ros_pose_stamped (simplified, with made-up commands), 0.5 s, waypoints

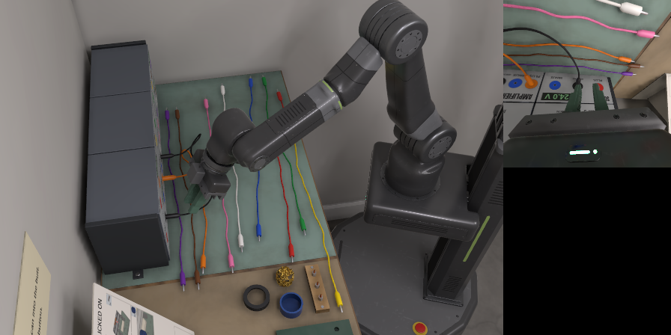R 574 363 100, 41 29 -86, -58 81 0, 21. Base. Camera 263 1071 1130, 15 -63 -77, -97 -22 -1
pose: {position: {x: 0.5737, y: 0.3626, z: 0.0997}, orientation: {x: -0.296, y: 0.919, z: 0.081, w: 0.247}}
gripper: {position: 0.0205}
base: {forward: 0.0000, left: 0.0000, turn_left: 0.000}

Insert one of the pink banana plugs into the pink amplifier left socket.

pose: {position: {x: 0.5345, y: 0.3862, z: 0.0940}, orientation: {x: -0.533, y: 0.805, z: 0.144, w: 0.215}}
base: {forward: 0.0001, left: 0.0001, turn_left: 0.000}
